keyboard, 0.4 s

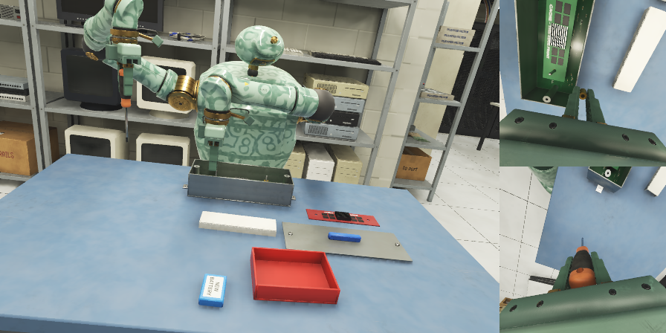R -317 189 951, 0 100 -1, 60 -1 -80, 31. L -59 351 880, 0 100 2, 0 2 -100, 13. Base. Camera 463, 4 36 93, 99 -12 0

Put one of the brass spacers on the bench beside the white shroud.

R> x31 L> a3 f68 s25 x6
